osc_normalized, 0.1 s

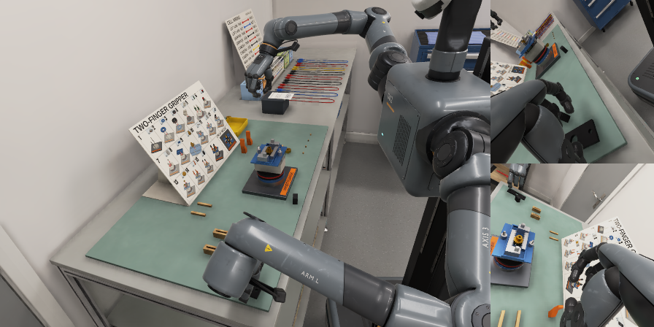R 478 -324 252, 0 0 -100, 71 71 0, 11, tips 17 27 108, 26 65 109, 6 44 75, -13 41 66. L 497 281 46, 12 -7 -99, 21 98 -5, 27, tips 17 -16 108, 27 -76 109, 6 -44 74, -13 -40 66. Base. Camera 425 713 660, 11 -83 -55, -99 -7 -9

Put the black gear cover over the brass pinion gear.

[0.000, 0.000, 0.000, 0.000, 0.000, 0.000, 0.76, 0.000, 0.000, 0.000, 0.000, 0.000, 0.000, 0.000, 0.000, 0.000, 0.000, 0.000, 0.000, 0.002, -0.006, -0.061, 0.000, 0.000, 0.000, 0.44, 0.000, 0.000, 0.000, 0.000, 0.000, 0.000, 0.000, 0.000, 0.000, 0.000, 0.000, 0.000, 0.000, 0.000, 0.000]
